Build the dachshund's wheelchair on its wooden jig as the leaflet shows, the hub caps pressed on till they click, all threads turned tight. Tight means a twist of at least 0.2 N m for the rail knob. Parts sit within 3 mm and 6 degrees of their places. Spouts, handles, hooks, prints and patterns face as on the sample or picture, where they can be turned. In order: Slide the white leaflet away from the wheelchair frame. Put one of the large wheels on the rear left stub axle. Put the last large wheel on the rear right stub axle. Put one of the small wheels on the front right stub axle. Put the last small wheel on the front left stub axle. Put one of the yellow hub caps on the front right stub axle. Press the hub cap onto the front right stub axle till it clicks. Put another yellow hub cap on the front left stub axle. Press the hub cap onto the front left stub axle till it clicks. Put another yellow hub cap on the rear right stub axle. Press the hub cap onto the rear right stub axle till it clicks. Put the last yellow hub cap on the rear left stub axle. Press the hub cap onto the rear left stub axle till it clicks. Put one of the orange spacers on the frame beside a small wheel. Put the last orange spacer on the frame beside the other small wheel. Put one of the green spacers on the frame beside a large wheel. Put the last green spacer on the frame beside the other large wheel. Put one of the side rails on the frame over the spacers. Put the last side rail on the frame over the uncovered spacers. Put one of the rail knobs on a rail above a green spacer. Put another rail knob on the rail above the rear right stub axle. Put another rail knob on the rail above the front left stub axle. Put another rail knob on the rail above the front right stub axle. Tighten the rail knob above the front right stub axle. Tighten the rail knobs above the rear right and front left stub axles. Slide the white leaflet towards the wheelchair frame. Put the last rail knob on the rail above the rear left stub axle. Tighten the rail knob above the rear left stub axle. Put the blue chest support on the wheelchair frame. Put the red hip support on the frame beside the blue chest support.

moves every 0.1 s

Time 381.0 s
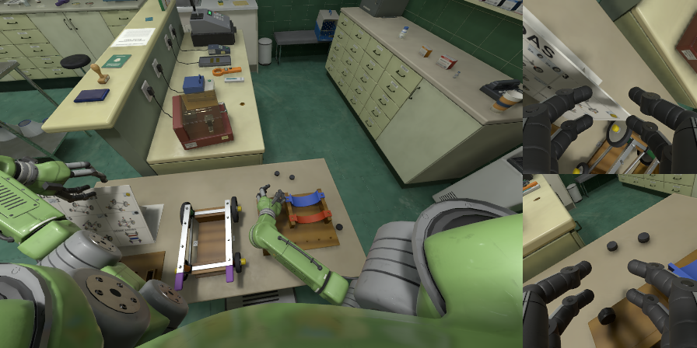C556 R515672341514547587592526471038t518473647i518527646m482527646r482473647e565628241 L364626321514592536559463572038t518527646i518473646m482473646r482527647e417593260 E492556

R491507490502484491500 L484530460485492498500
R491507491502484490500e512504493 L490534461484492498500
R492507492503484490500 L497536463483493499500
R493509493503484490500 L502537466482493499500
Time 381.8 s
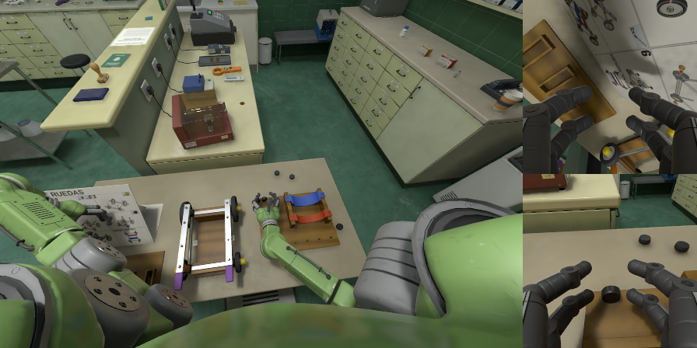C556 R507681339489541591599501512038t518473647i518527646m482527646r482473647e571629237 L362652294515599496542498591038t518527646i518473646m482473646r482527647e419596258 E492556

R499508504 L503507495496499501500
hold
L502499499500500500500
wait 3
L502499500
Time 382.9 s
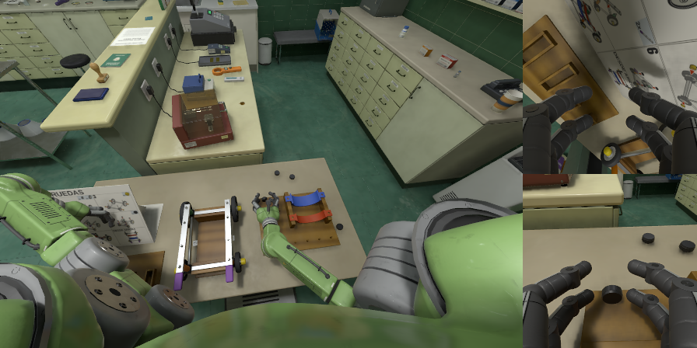C556 R507682340488541590599500513038t518473647i518527646m482527646r482473647e570629237 L363654294515599494541500591038t518527646i518473646m482473646r482527647e420597258 E492556

R502506504501501500500e493498504
R502512508501502500500
R501512508
R501509505 L501500499
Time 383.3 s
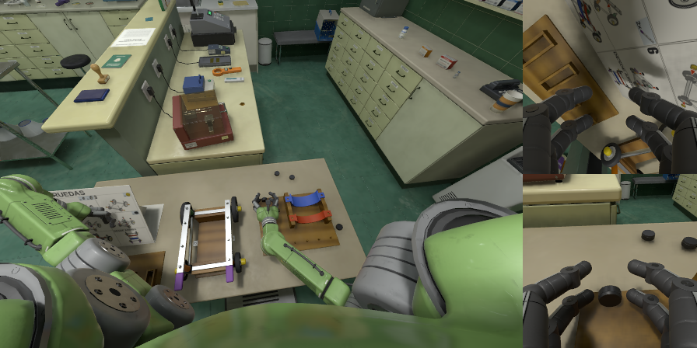C556 R507688343490540591599500511038t518473647i518527646m482527646r482473647e567631239 L363655294515599494541500591038t518527646i518473646m482473646r482527647e420598258 E492556

R501504502
hold
hold
Rt500503500i500498500m500498500r500503500
Rt500509500i500492500m500492500r500509500
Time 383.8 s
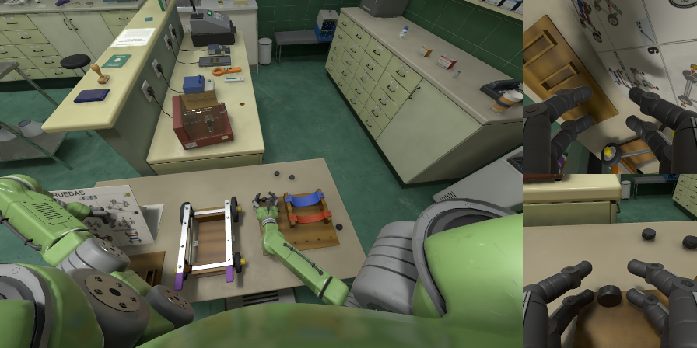C556 R507688343489540591599500511035t518475647i518526646m482526646r482474647e566632239 L363655294515599494541500591038t518527646i518473646m482473646r482527647e420598258 E492556

Rt500503500i500498500m500498500r500502500
Rt500505499i500493499m500493499r500508498
Rt500503500i500498500m500498500r500503500
Rt500505500i500496500m500496500r500505500
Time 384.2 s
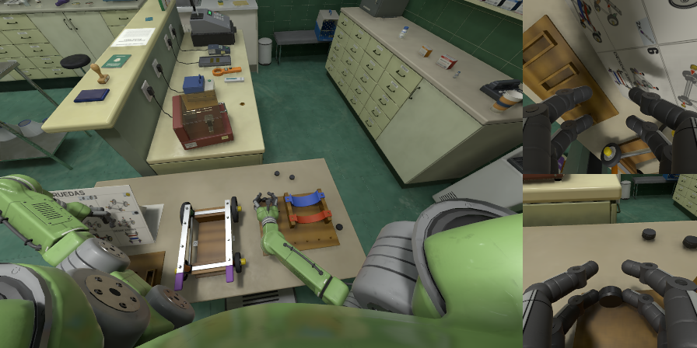C556 R507688343489540591599500511023t518481647i518520646m482521646r482480647e566632239 L363655294515599494541500591038t518527646i518473646m482473646r482527647e420598258 E492556

Ri500496500m500501500r500499500
Ri500496500m500501500
R501500500t500502499i500497499m500495499r500506498
Rt500506498i500493498m500489497r500512497
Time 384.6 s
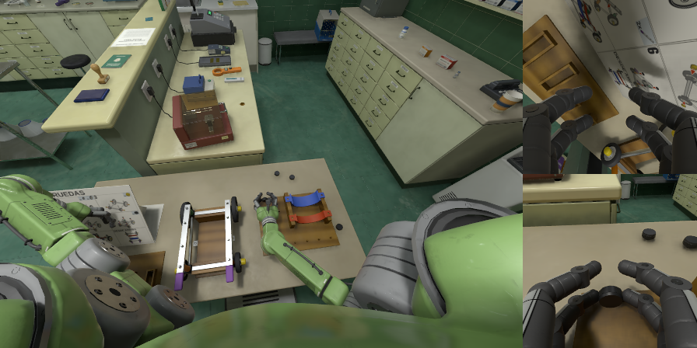C556 R507689343489540591599500512016t518485646i518516646m482520646r482481646e566632239 L363655294515599494541500591038t518527646i518473646m482473646r482527647e420598258 E492556

Rt500509496i500489495m500485495r500516495
Rt500507497i500491496
Ri500495498
Rt500501500
hold
Rt500492503i500509504m500496500r500502500
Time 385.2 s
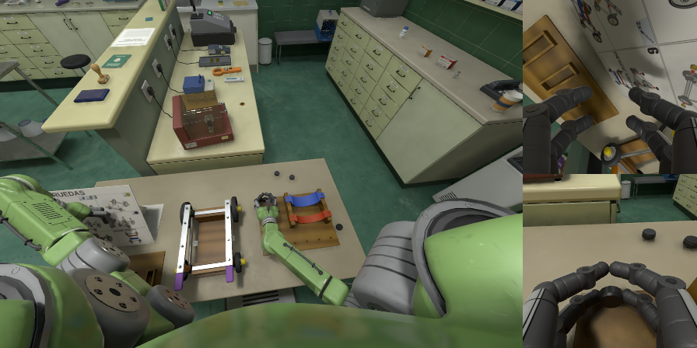C556 R507689343489540591599500511000t518492643i518507642m482520646r482482646e566632239 L363655294515599494541500591038t518527646i518473646m482473646r482527647e420598258 E492556

Rt500492503m500495500
hold
Rm500493500r500504500
R501499499i500501501r500505500
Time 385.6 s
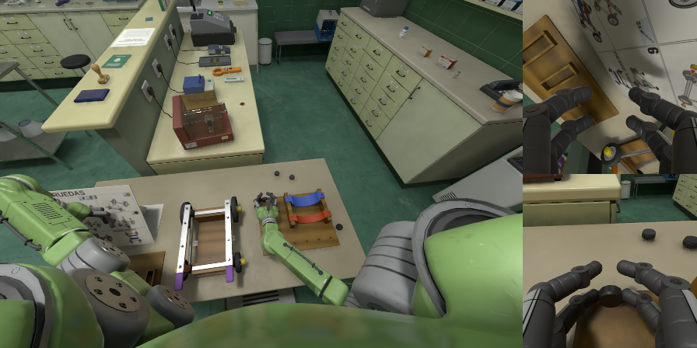C556 R507688343489540591599500511015t518485646i518516646m482520647r482481647e566632239 L363655294515599494541500591038t518527646i518473646m482473646r482527647e420598258 E492556

R501494500499500500500m500492499r500506499
R500490500496500499500m500492498r500507498
R500492500491500499500r500508497
R501497501486500498500m500492497r500509497
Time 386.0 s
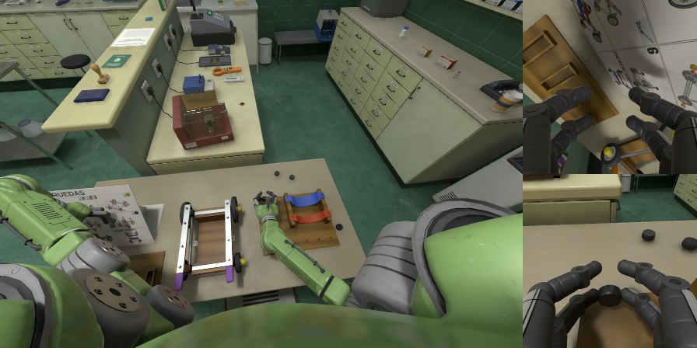C556 R507686343490547588599500511016t518484646i518516647m482519648r482480648e565629239 L363655294515599494541500591038t518527646i518473646m482473646r482527647e420598258 E492556

R501499502484500498500m500491497r500509497
R500499502483500498500m500490496r500510497
R500499502482500498500
R500499502481500498500m500490496r500511496
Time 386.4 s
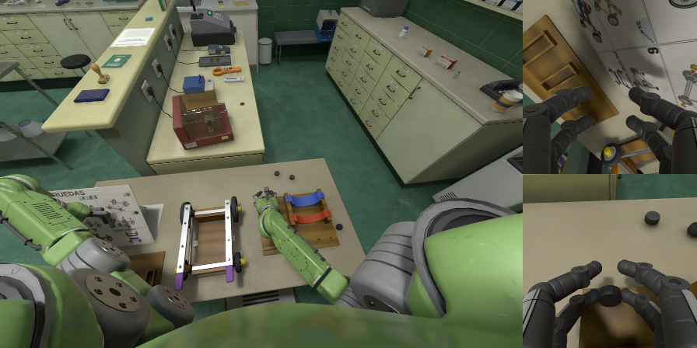C556 R507686344492568573599499511016t518484646i518516647m482518648r482480648e560623242 L363655294515599494541500591038t518527646i518473646m482473646r482527647e420598258 E492556

R500500502481500498500m500489496r500512496
R500501502482499498500
R501500502482499498500m500488496r500513496
R501500502482500497500m500488495r500513495
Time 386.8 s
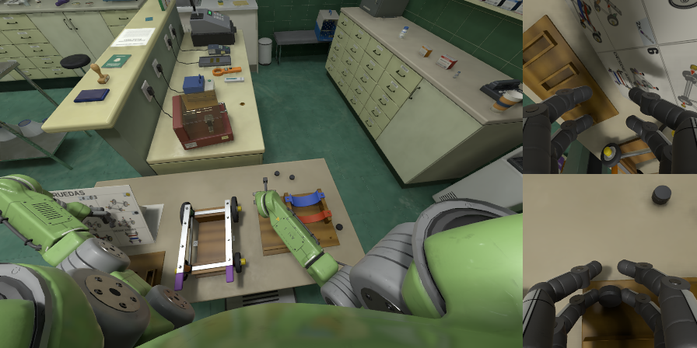C556 R507687345494585552599499512016t518484646i518516647m482518647r482481648e553619249 L363655294515599494541500591038t518527646i518473646m482473646r482527647e420598258 E492556

R501501502482500497500r500514495
R500501502482500498500m500487495
R500501502482500498500r500514495
R501502502482500498500m500486495r500515494
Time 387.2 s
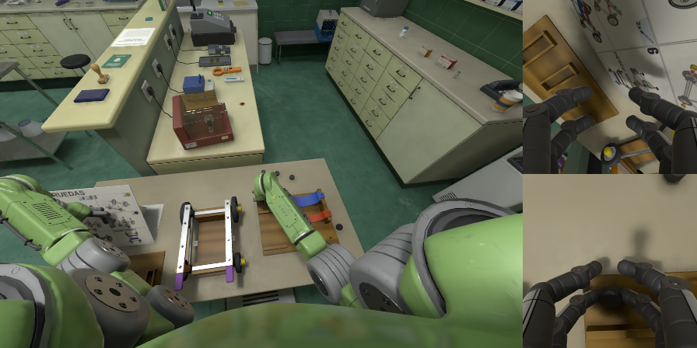C556 R507689345498596527599499513016t518484646i518516647m482519647r482481647e546617262 L363655294514599494541500591038t518527646i518473646m482473646r482527647e420598258 E492556

R501502502481500498500
R501502501481500498500m500485495r500516494
R500501502482500498500
R501502502483500498500m500484494r500516494
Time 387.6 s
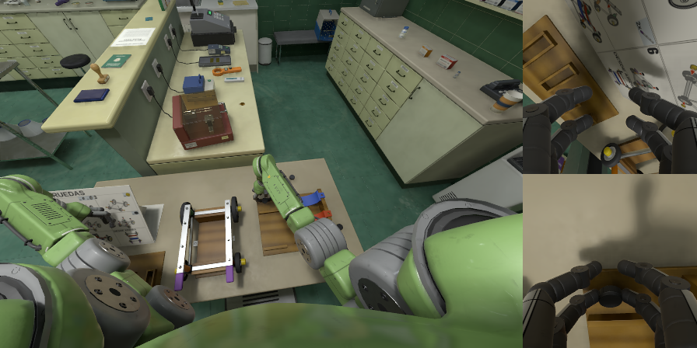C556 R506690345501600499599499513016t518484646i518516647m482519647r482482647e539613278 L363655294514599494541500591038t518527646i518473646m482473646r482527647e420598258 E492556

R501502502484499498500r500517494
R501502501485499498500m500483494
R500502501489500499500
R500503501494500500500m500482493r500518493
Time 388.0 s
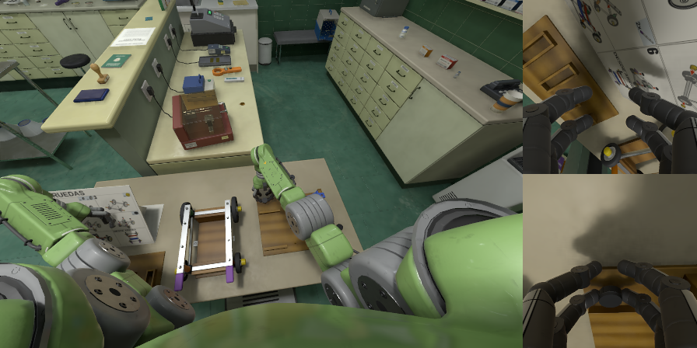C556 R506691345504597477599500514016t518484646i518516647m482519647r482482647e534609291 L363655293514599494541500591038t518527646i518473646m482473646r482527647e420598257 E492556

R501502499497500500500
Rm500481493r500519493
hold
Rm500480493r500520493
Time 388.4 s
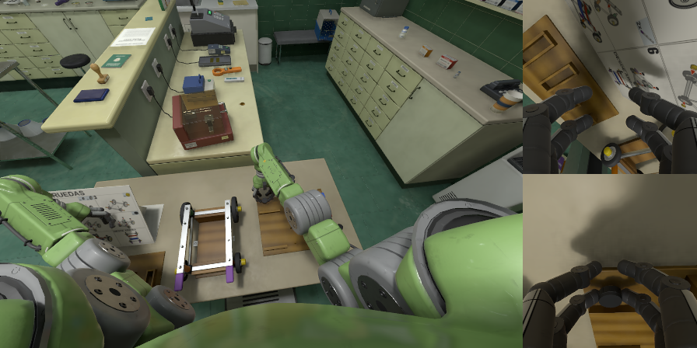C556 R506692345504597474599500514016t518484646i518516647m482519647r482482647e533609293 L363655293514599494541500591038t518527646i518473646m482473646r482527647e420598257 E492556

R501500500
R501503500m500479492r500520492
R501504499r500521492
R501504499r500521491
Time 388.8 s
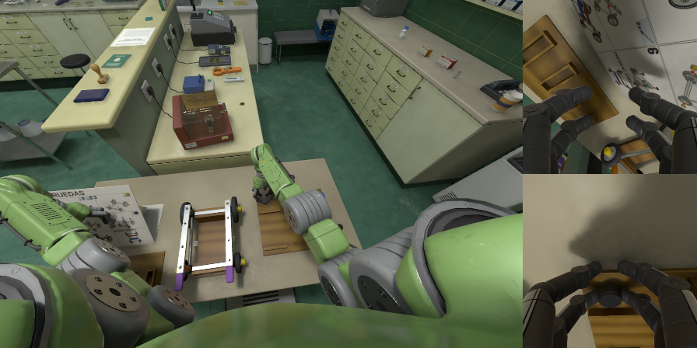C556 R506693345504597474599500514016t518484646i518516647m482518647r482482647e533609294 L363655293515599494541500591038t518527646i518473646m482473646r482527647e420598257 E492556

R501503499m500478492r500522491
R501502499m500478491
Rt500496501i500503500m500481492r500519492
Rt500491501i500510500m500487493r500513493
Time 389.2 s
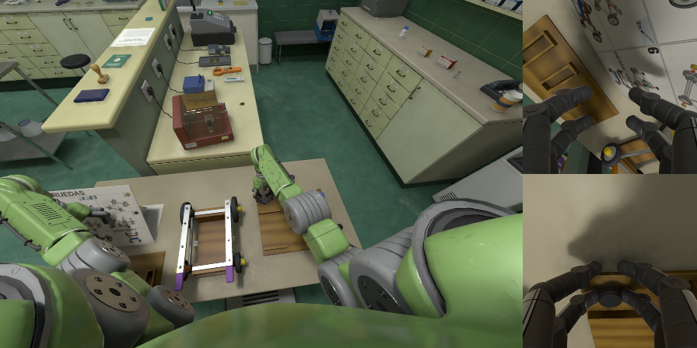C556 R506694346504597475599500514016t518484646i518516646m482518647r482482647e533610294 L363655294515599494541500591038t518527646i518473646m482473646r482527647e420598258 E492556

Rt500490500i500513500m500490493r500510493
Rt500490500i500513500m500491494r500509493
Rt500492500i500510500m500492495r500508495
Rt500494500m500493496r500506496
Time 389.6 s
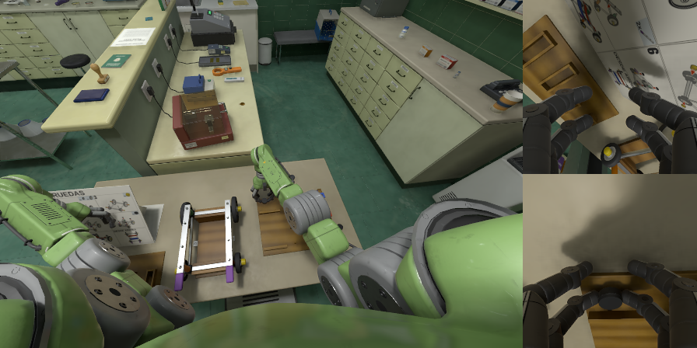C556 R506694346504597475599500514039t518474646i518528646m482519644r482481644e533610294 L363655294515599494541500591038t518527646i518473646m482473646r482527647e420598258 E492556

R501499499t500500501i500501501m500498500r500502500
R501492499501500500500t500503500i500494500m500503502r500496502
R501485498503500500500t500504500i500490501m500505503r500495503
R502484495507500501500t500505500i500495500r500495502
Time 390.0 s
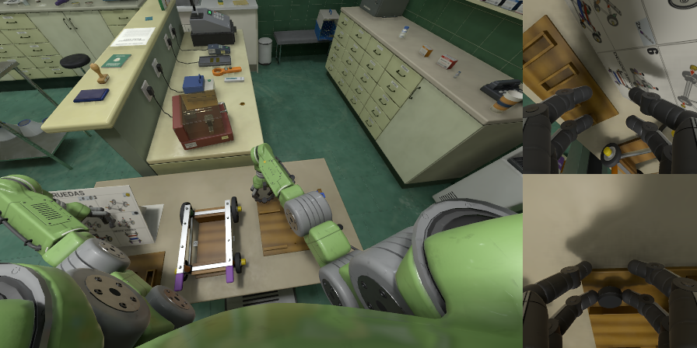C556 R506691345504597476599499514035t518474646i518525646m482522646r482478645e534609291 L363655293515599494541500591038t518527646i518473646m482473646r482527647e420598257 E492556

R502486493512500502500t500505500i500495500m500503501
R503490490514500502500t500501500i500498499m500499500r500501500
R503494488513500502500t500503499i500492498m500492498r500508499
R502498490509500501500t500502500i500499500m500498500r500502500
